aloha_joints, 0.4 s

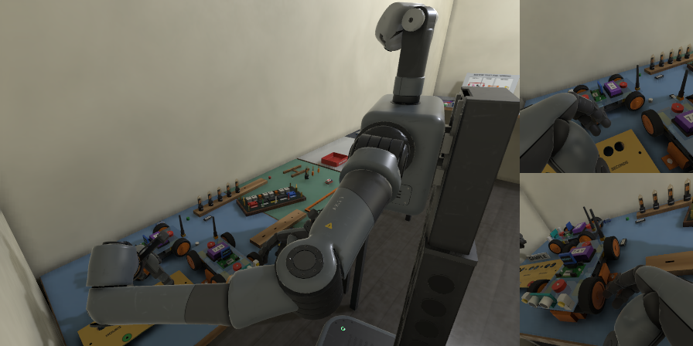R joints 2 7 -81 103 -40 -60 132, 308 233 40, 12 80 -58, 94 -27 -18, 70, tips 17 5 123, 28 94 125, 6 89 124, -13 40 67. L joints 3 72 -6 66 -60 69 138, 502 470 121, -15 -44 -89, -95 31 0, 68, tips 17 -4 124, 27 -89 124, 6 -88 124, -13 -40 66. Torso joints 680. Base. Camera 7 802 632, 46 -78 -42, -87 -50 -4
[0.051, 1.255, -0.111, 1.152, -1.048, 1.200, 2.410, 0.71, 0.017, -0.004, 0.124, 0.027, -0.089, 0.124, 0.006, -0.088, 0.124, -0.013, -0.040, 0.066, 0.038, 0.129, -1.410, 1.793, -0.698, -1.039, 2.302, 0.73, 0.017, 0.005, 0.123, 0.028, 0.094, 0.125, 0.006, 0.089, 0.124, -0.013, 0.040, 0.067, 0.680, 0.000, 0.000, 0.000]

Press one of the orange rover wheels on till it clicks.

[0.054, 1.254, -0.114, 1.155, -1.050, 1.197, 2.413, 0.71, 0.017, -0.004, 0.124, 0.027, -0.089, 0.124, 0.006, -0.089, 0.124, -0.013, -0.040, 0.066, 0.037, 0.143, -1.407, 1.808, -0.688, -1.032, 2.292, 0.70, 0.017, 0.005, 0.124, 0.028, 0.089, 0.125, 0.006, 0.089, 0.124, -0.013, 0.041, 0.067, 0.680, 0.000, 0.000, -0.002]
